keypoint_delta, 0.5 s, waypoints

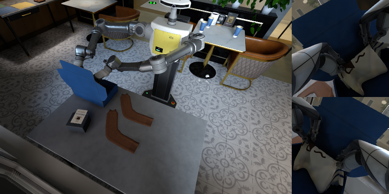R -466 781 822, 4 93 -38, -17 -37 -91, 0, tips 18 46 133, 27 57 137, 6 59 133, -11 52 132. L -333 780 763, -31 92 -22, 58 37 73, 0, tips 17 -42 134, 27 -54 136, 6 -58 135, -11 -51 131. Base. Camera 947, 5 76 65, 100 -6 0

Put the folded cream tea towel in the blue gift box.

R523575535511509552510518550t503525488i492478490m500499499r500500500 L512575540534511541532519539t503472488i493518492m500506497r500500500
